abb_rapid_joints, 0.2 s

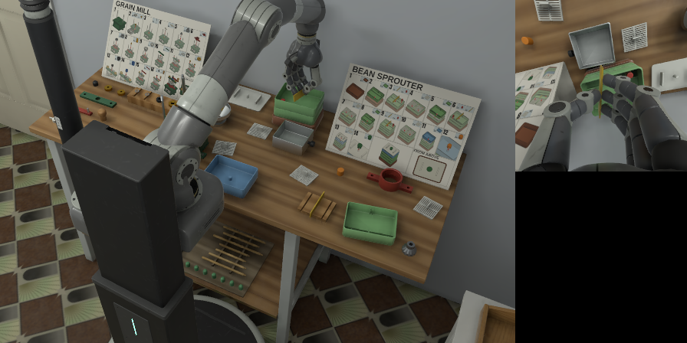R joints 12 50 16 69 -37 75 -92, 739 -40 181, -2 -3 -100, 23 97 -3, 0, tips 0 -12 175, 30 10 178, 0 10 178, -30 10 178. Torso joints 817. Base. Camera -669 -621 1282, 63 33 -70, 48 -87 2
MoveAbsJ [11.7,50.3,16.0,69.0,-36.8,74.8,-91.7], vmax, fine, tool0;
g_MoveTo 0.0;
Set_thumb [0.0,-12.2,175.3];
Set_index [30.3,10.0,178.0];
Set_middle [0.0,10.0,178.1];
Set_ring [-30.3,10.1,177.7];
Set_torso [817.0];
Set_base [0.0,0.0,0.0];

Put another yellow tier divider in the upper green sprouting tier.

MoveAbsJ [9.6,55.2,17.4,61.9,-40.5,77.6,-103.7], vmax, fine, tool0;
Set_thumb [0.0,-6.3,172.4];
Set_index [30.3,6.5,176.8];
Set_middle [0.0,6.6,176.4];
Set_ring [-30.3,8.0,177.0];
